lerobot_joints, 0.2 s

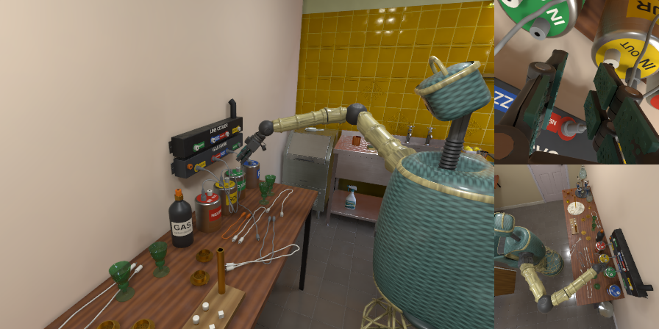R joints 127 51 48 91 -80 -43 10, 928 -362 299, 58 17 -79, -40 91 -9, 30. Torso joints 687. Base. Camera 256 916 804, 42 -84 -35, -89 -45 1
{"j1.pos": 126.5, "j2.pos": 50.8, "j3.pos": 48.4, "j4.pos": 91.1, "j5.pos": -79.5, "j6.pos": -42.7, "j7.pos": 10.4, "grip.pos": 26, "t1.pos": 687.3, "forward.pos": 0.0, "left.pos": 0.0, "turn_left.pos": 0.0}

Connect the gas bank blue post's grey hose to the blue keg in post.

{"j1.pos": 122.3, "j2.pos": 51.5, "j3.pos": 53.2, "j4.pos": 92.2, "j5.pos": -69.9, "j6.pos": -48.3, "j7.pos": -10.2, "grip.pos": 26, "t1.pos": 688.5, "forward.pos": 0.0, "left.pos": 0.0, "turn_left.pos": 0.0}
